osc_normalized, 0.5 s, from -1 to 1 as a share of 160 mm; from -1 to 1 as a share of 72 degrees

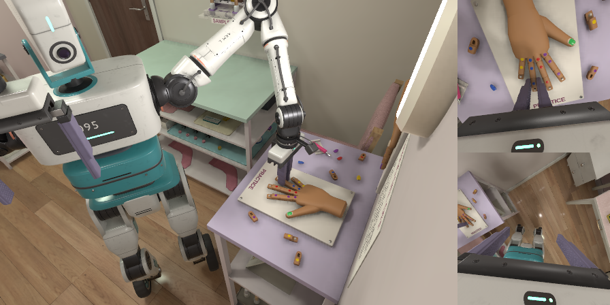R 372 -26 422, 0 0 -100, 0 -100 0, 128. L 228 495 35, 0 -1 -100, 49 -87 0, 16. Base. Camera 751 183 739, -70 18 -69, 32 94 -9

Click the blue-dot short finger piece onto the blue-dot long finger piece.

[0.000, 0.000, 0.000, 0.000, 0.000, 0.000, -1.00, 0.000, 0.000, 0.017, 0.000, 0.000, 0.000, 0.52, 0.000, 0.000, 0.000]
